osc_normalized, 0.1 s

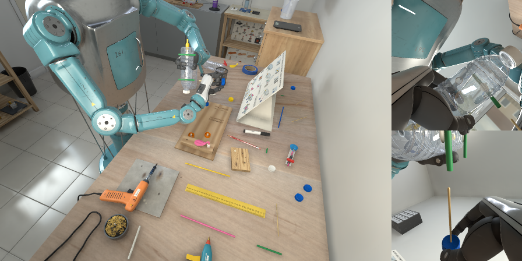R 547 63 1027, 55 82 -17, -16 30 94, 15, tips 15 24 125, 15 65 126, 6 44 66. L 400 51 1064, 50 -82 29, 86 50 -7, 23, tips 20 -27 124, 21 -66 125, 4 -63 124. Base. Camera 666 -668 1471, -19 67 -72, 94 34 7

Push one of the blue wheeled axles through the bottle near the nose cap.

[-0.022, -0.008, 0.005, 0.000, 0.000, 0.000, 0.99, 0.000, 0.000, 0.000, 0.000, 0.000, 0.000, 0.000, 0.000, 0.000, 0.000, 0.000, 0.000, 0.000, 0.000, 0.000, 0.85, 0.000, 0.000, 0.000, 0.000, 0.000, 0.000, 0.000, 0.000, 0.000, 0.000, 0.000, 0.000]
